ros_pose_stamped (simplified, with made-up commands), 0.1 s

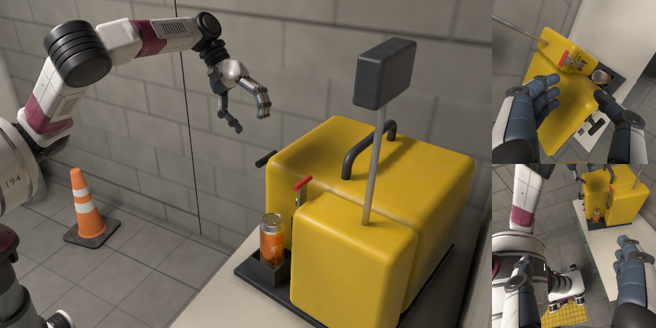R 306 -69 616, 8 80 -59, 98 -18 -12, 126, tips 0 -75 145, 23 74 147, 0 74 147, -23 74 147. L 501 493 477, 65 -16 -74, -74 -33 -58, 54, tips 0 41 145, 23 -31 147, 0 -31 147, -23 -31 147. Camera 990 -307 951, -45 71 -54, 85 52 -3
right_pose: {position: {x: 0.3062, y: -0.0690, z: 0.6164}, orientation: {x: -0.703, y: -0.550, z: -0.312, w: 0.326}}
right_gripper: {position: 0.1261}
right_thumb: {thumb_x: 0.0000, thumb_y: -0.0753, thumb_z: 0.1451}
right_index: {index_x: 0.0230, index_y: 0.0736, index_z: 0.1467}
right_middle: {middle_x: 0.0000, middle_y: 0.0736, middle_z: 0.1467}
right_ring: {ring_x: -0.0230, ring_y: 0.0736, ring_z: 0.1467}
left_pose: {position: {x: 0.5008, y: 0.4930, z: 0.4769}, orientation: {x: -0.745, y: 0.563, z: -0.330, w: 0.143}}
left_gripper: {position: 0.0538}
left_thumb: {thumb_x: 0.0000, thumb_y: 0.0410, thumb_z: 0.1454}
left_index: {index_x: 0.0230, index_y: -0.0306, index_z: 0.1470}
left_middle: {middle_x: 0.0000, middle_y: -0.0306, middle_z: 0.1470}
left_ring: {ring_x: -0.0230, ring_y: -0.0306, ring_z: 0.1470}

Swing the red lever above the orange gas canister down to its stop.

right_pose: {position: {x: 0.3062, y: -0.0689, z: 0.6163}, orientation: {x: -0.703, y: -0.550, z: -0.312, w: 0.327}}
left_pose: {position: {x: 0.5499, y: 0.4799, z: 0.4557}, orientation: {x: -0.703, y: 0.623, z: -0.300, w: 0.165}}
left_gripper: {position: 0.0413}
left_thumb: {thumb_x: 0.0000, thumb_y: 0.0300, thumb_z: 0.1454}
left_index: {index_x: 0.0230, index_y: -0.0279, index_z: 0.1470}
left_middle: {middle_x: 0.0000, middle_y: -0.0279, middle_z: 0.1470}
left_ring: {ring_x: -0.0230, ring_y: -0.0279, ring_z: 0.1470}
